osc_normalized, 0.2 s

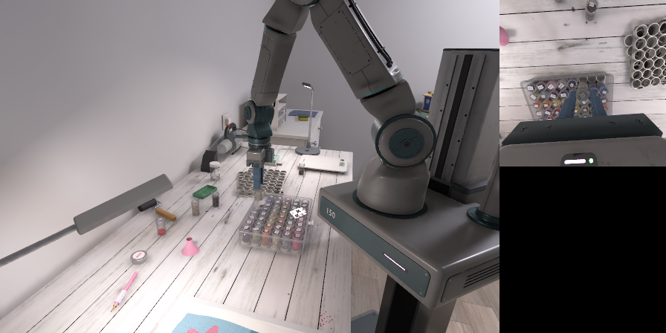R 256 -320 878, 0 0 -100, -62 -78 0, 26. Base. Camera 612 454 1276, -36 -85 -37, -92 39 0

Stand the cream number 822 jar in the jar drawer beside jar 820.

[-0.010, 0.010, -0.017, 0.000, 0.000, 0.000, 0.60, 0.000, 0.000, 0.000]
